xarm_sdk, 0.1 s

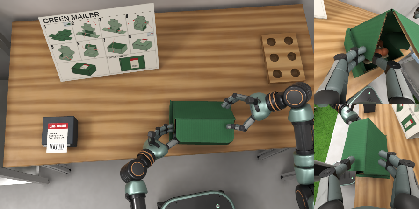R 455 -92 231, 5 73 -68, 99 -10 -4, 56, tips 0 -37 146, 12 36 147, -12 36 146. L 463 96 120, 57 -69 -44, -57 -72 39, 4, tips 0 11 146, 12 -9 147, -12 -11 148. Base. Camera 215 200 1322, 28 -5 -96, -18 -98 0
right.set_servo_cartesian([454.8, -91.7, 231.2, -176.3, -47.2, 81.3])
right.set_gripper_position(377)
right.move_thumb(0.0, -37.1, 145.7)
right.move_index(11.5, 36.0, 146.5)
right.move_middle(-11.5, 35.8, 146.4)
left.set_servo_cartesian([462.8, 95.9, 119.7, 138.2, -53.9, -2.6])
left.set_gripper_position(30)
left.move_thumb(0.0, 11.4, 146.3)
left.move_index(11.5, -9.0, 147.1)
left.move_middle(-11.5, -11.2, 147.9)
base.move(0.0, 0.0, 0.0)

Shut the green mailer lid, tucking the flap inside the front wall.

right.set_servo_cartesian([455.0, -90.0, 221.7, -176.5, -46.8, 81.6])
right.set_gripper_position(380)
right.move_thumb(0.0, -36.9, 145.0)
right.move_index(11.5, 36.1, 146.5)
right.move_middle(-11.5, 35.9, 146.3)
left.set_servo_cartesian([462.3, 94.8, 114.5, 137.7, -53.3, -3.0])
left.set_gripper_position(0)
left.move_thumb(0.0, -1.9, 141.2)
left.move_index(11.5, -2.7, 145.0)
left.move_middle(-11.5, 1.6, 143.0)
base.move(0.2, 0.0, 0.0)
